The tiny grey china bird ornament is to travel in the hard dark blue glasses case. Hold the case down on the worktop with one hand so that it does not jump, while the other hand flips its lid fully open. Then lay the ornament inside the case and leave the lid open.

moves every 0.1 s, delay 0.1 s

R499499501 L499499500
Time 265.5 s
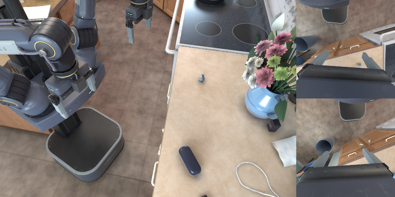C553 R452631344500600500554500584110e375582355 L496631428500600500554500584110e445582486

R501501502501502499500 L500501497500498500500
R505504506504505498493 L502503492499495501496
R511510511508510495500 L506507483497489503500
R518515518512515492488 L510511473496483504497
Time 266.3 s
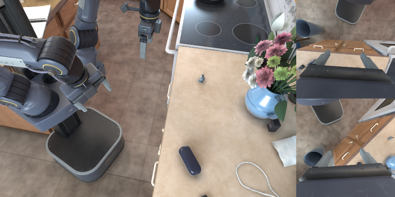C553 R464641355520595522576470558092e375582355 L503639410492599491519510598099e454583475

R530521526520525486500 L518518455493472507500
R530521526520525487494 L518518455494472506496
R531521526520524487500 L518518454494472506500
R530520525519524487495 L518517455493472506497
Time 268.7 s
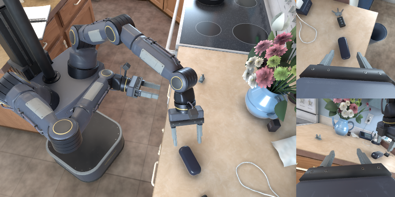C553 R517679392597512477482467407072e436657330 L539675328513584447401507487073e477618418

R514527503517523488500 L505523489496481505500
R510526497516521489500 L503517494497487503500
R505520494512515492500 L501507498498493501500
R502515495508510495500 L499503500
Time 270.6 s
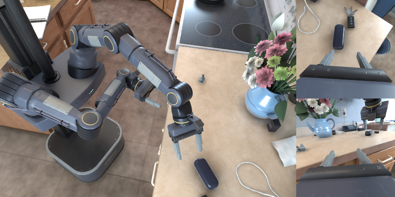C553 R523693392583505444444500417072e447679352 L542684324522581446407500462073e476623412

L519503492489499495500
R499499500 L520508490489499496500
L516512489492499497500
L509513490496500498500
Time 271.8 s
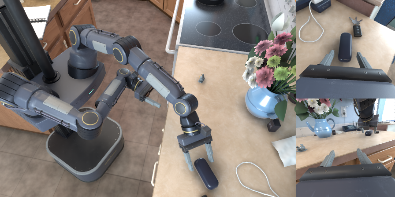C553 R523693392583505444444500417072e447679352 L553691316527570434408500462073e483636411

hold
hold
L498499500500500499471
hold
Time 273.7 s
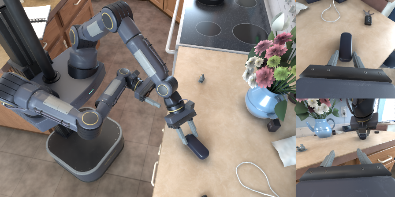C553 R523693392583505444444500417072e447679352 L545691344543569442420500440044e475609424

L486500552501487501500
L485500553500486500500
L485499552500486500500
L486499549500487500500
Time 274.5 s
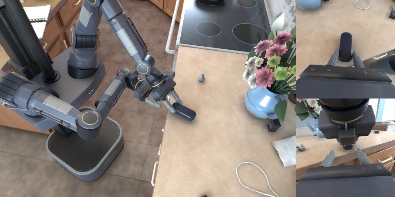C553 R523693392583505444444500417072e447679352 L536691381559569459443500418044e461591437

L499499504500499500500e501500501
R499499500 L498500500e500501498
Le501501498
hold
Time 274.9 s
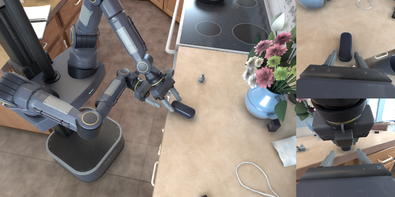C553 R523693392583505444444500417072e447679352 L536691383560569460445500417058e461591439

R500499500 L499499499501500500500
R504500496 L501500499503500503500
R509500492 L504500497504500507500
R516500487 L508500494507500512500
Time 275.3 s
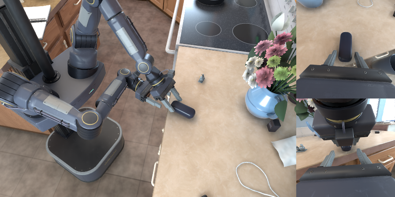C553 R525693391583505444444500417072e447679352 L536692383558572462445500417058e459591437

R521500484 L511499491510500516500
R520502484 L511497490512500518500
R516504487 L510498492512500518500
R508505494 L507499495510500514500
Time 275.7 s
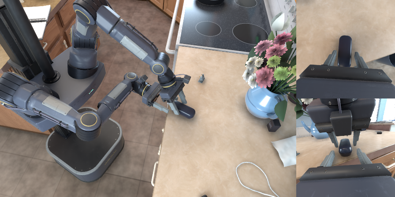C553 R533694385583505444444500417072e447678351 L541691379540588473445500417058e454597421

R502505498500499500460 L504499498507500510472
R499503501500499500460 L501499499
R498501501500500500460
L499500500500500500500
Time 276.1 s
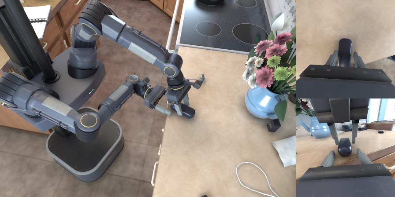C553 R535696384583505445445500417065e446679350 L543691378529594481445500417045e458604415

R499501501500500500472
hold
hold
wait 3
R499502501 L498499500497500503500
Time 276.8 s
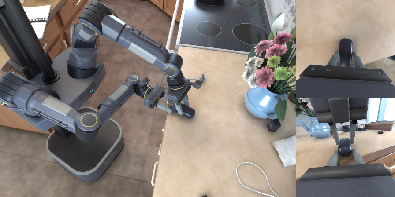C553 R534696383583504444444500417046e446679350 L543691378529594481445500417043e459604415

L499498500493500505500
L499497500488500508500
R499503501 L499496501485500510500
L499496501484500510500
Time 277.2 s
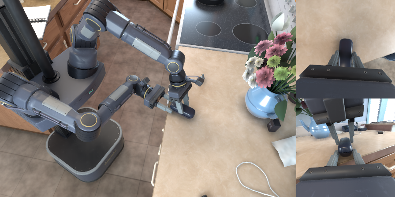C553 R534695383583504445445499417045e446679350 L543690378522593471445488417043e462603419

L499496501486500510500
L499497501486500510500
L499496501486500510500
L500496501485500510500e520506518
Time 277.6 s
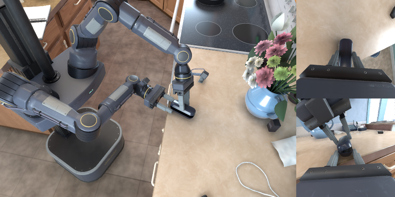C553 R534696383583504445445500417045e446679350 L544689379510587452448463423042e471601430

L500496502484500511500
L500496502484500512500
L500496502483500512500
L500497502484500512500
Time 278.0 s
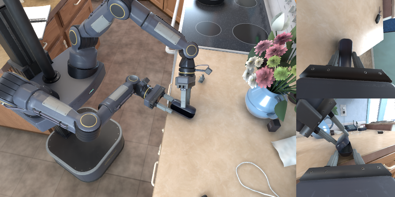C553 R534696383583504444444500417045e446679350 L544687380497574433455439435042e480604438

L500497502485500511500
L500498501490499507500
L499499500
hold
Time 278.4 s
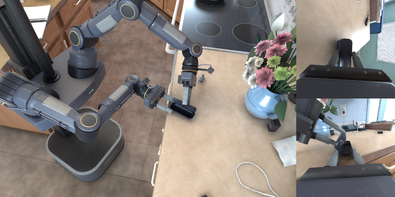C553 R534696383583504444444500417045e446679350 L545687381489560421463423447042e487609445

L498499499
L499499500500500500500
hold
hold
hold
L499499500500500500500
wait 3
L499499500500500500516
hold
hold
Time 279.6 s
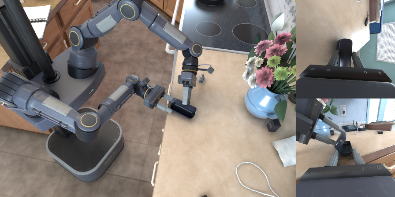C553 R534696383583504444444500417045e446679350 L545687381489560421463423447042e488609445

hold
hold
L498501499505499498500
L496504496511499494500
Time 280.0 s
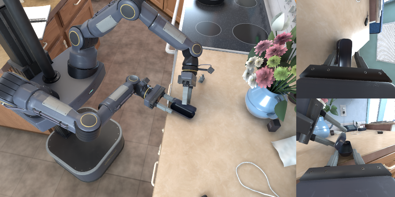C553 R534696383583504444444500417045e446679350 L545687381489560421463424447058e488609445

L495505494515500491500
L497506497517500490500
L499503501517500489500
L502499506516500489500
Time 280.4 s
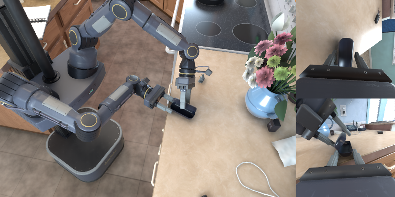C553 R534696383583504444444500417045e446679350 L544689380498576436455442432058e481605439

L506494511516500489500
L509489514517500489500
L511486516516499489500
L511488518514499491500
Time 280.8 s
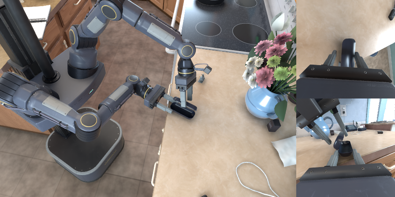C553 R534696383583504444444500417045e446679350 L547686384511589455447466422058e473601433

L510492518511500493500
L510495516508500495500
L508498513505500496500
L505499510504500497500
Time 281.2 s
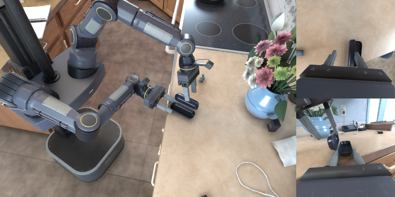C553 R534696383583504444444500417045e446679350 L551683391520593468446483418058e469600430

L503500506
L502501505
hold
hold
L499499500
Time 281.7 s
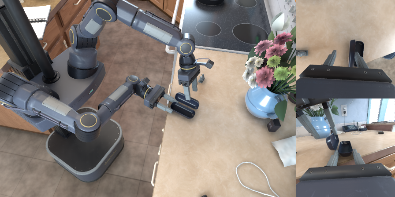C553 R535695384584504445445499416045e446679350 L552683392521593469445485418059e469600429

L496497496
R498501501 L496493495
R499500501 L496490497
L498484499
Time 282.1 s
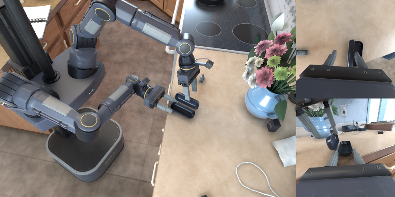C553 R534696384583504445445500417045e446679350 L551682391521593470445486417058e468600429

R499500501501500501510 L499479501
R499500501501500501508 L503480508502500501500
L507485517504500503503
L514493528505500504500
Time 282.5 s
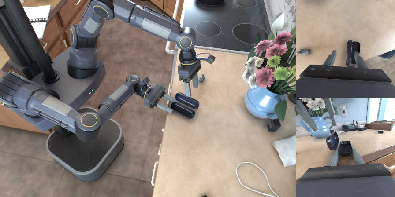C553 R535695384583505444444500417045e446679350 L552675391521593471445487417058e467598430

L519498537506500505505
R498499500501500502500 L521501541507500505500
R497498500503500505500 L521502542508500505500
R497498501505500507500 L521502543508500505500
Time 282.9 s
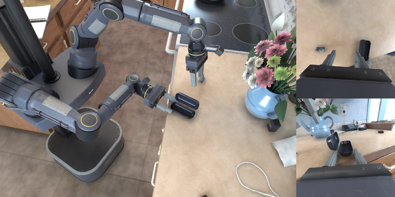C553 R535696384583506445445500417053e446679350 L559673405515597479446490416063e474602433

R497498501506500509500 L520502541508500505503
R497499501508500511500 L518506536508500505500
R497499500509500513500 L513512528507500506500
R497499501508500512500 L506518518507500505500
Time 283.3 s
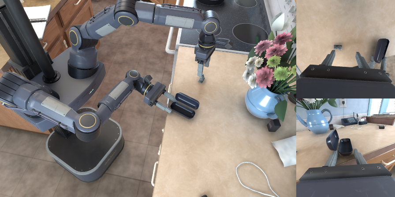C553 R534695384581521446445500417053e446677349 L568675422507599490447496416066e485611437

R497498501507500511500 L502522509506499504500
R497499501506500508500 L499518502505500503500
R498499500504500506500 L498513501503500502500
R498499500502500503500
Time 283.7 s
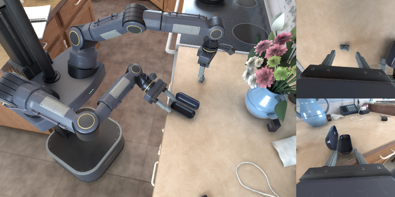C553 R533695385577539449445500417053e446675349 L570683427501600499447499415066e492619437

L498501500
hold
hold
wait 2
R499500499 L498498499
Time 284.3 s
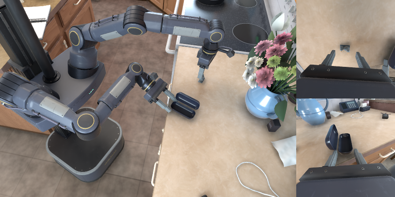C553 R533695385576542450445500417053e446675349 L570685427500600500447500415066e492620436

hold
hold
L498499499
hold
L498500500
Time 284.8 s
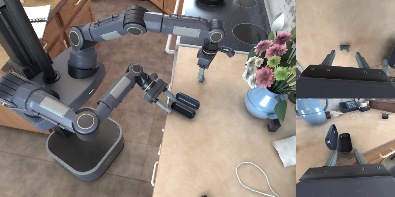C553 R533695385576542450445500417053e446675348 L570685427500600500447500415066e492620436

R500499499 L499504500
R501499498 L500509500500499500500
R501498498 L501516500
L501521500500499500500
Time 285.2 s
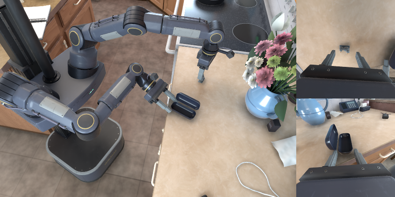C553 R534695384576542450445500417053e446675348 L570687427500600500447500415066e492621436

L500520500500499500500
L500517500
L499512500
L498508500
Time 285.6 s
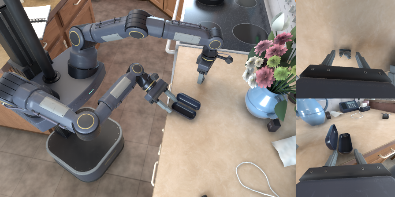C553 R534695384576542450445500417053e446675348 L571695427500600500449499414066e494624435

L498502500
hold
L499499500
R499500500500500500488 L499499500500500500470
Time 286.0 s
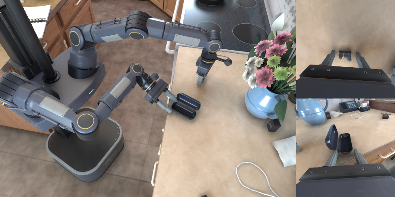C553 R534695384576542450445500417053e446675348 L571697427500600500448499414066e494625435

hold
hold
hold
hold
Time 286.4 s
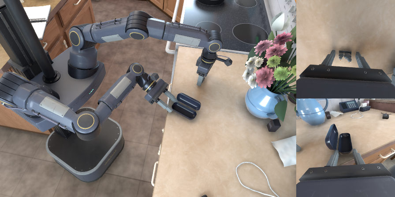C553 R534695384575542450445500417046e446675349 L571697427500600499448499414062e494625435

R499498499500500500494
hold
hold
R498499500 L498499500500500499494
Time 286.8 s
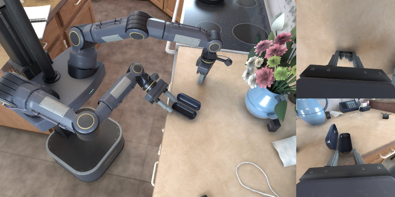C553 R534695384575542450445500417045e446674348 L571697427500600499448499414041e494625435

hold
hold
hold
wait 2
L498495499
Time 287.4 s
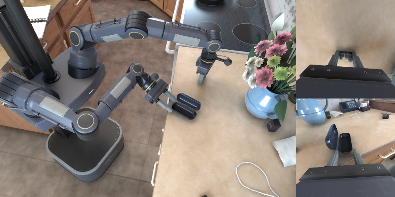C553 R534695384575542450445500417045e446675348 L571697427500600499448500414041e494624435

L497489497501502500500
L494477491501507500500e495496495
L490468485500511500500
L486461478500516500500
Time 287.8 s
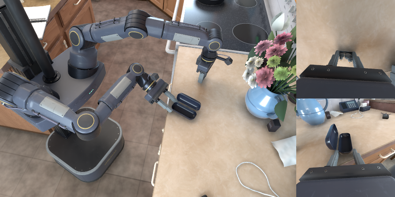C553 R534695384575542450445500417045e446674348 L571693425500600500445500416041e493623434

L483458475500519500500
L482460472500521500500
L482465472500523500500
L481476470500525500500
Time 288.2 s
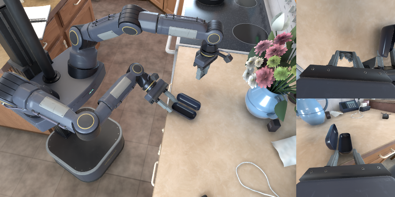C553 R534695384575542450445500417045e446674348 L565677416501600500426500433041e487617432

L480486469500527500500
L479494467500529500500
L479498467500530500500
L479501466500530500500
